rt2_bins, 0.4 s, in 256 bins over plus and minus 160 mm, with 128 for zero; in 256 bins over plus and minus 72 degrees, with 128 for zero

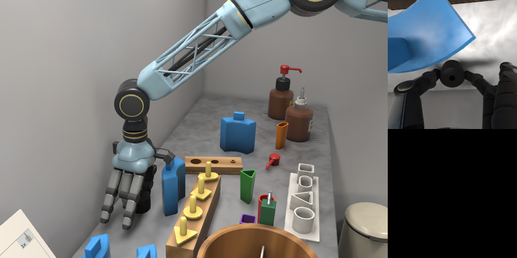R 938 17 34, 0 0 -100, 27 96 0, 49, tips 0 -38 175, 30 111 168, 0 35 178, -30 113 167. Base. Camera 707 830 623, 10 -90 -42, -99 -11 1

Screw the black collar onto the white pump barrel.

0 128 128 141 128 128 128 197 128 128 128 128 126 129 128 128 128 128 124 130 128 128 128
